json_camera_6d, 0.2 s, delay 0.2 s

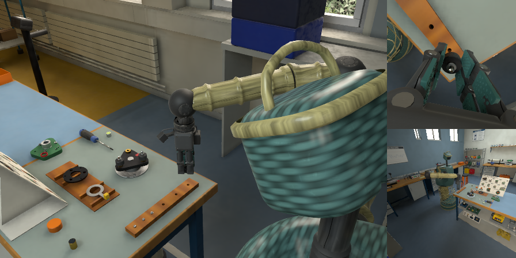R -24 120 1153, 3 85 53, 6 -53 84, 26. Base. Camera 805, -3 -85 -53
{"arm": {"position": [-0.024, 0.120, 1.153], "rotation": [-0.998, -0.010, 0.068, 0.063, -0.532, 0.845], "gripper": 0.026}, "base": [0.000, 0.000, 0.000]}

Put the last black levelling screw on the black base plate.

{"arm": {"position": [-0.090, 0.069, 1.176], "rotation": [-0.840, 0.312, -0.444, -0.541, -0.428, 0.724], "gripper": 0.000}, "base": [0.000, 0.000, 0.000]}
